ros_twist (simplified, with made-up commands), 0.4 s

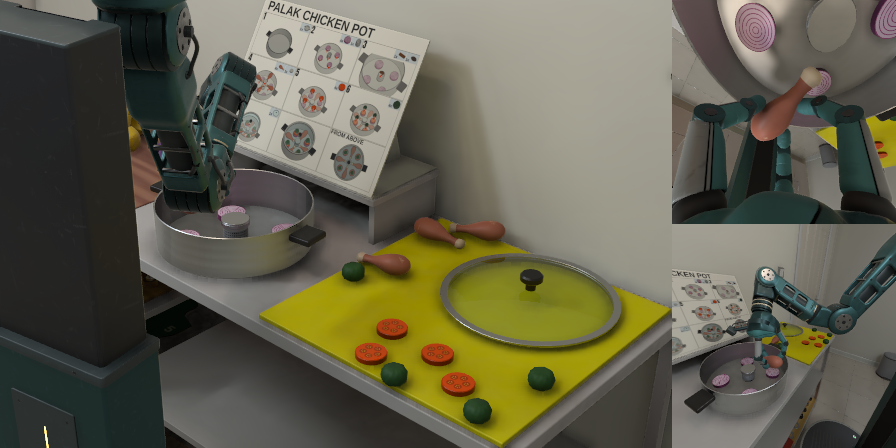R 416 198 128, -18 -11 -98, 9 -99 9, 43, tips 0 -33 152, 22 13 151, -27 15 151. Base. Camera -947 -932 978, 76 47 -46, 53 -85 1

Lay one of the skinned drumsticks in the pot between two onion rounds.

twist: {linear: {x: 0.001, y: 0.001, z: -0.092}, angular: {x: -0.01, y: -0.02, z: 0.00}}
gripper: {position: 0.028}
thumb: {thumb_x: 0.000, thumb_y: 0.000, thumb_z: 0.000}
index: {index_x: 0.000, index_y: 0.000, index_z: 0.000}
middle: {middle_x: 0.000, middle_y: 0.000, middle_z: 0.000}
cmd_vel: {linear: {x: 0.000, y: 0.000}, angular: {z: 0.000}}
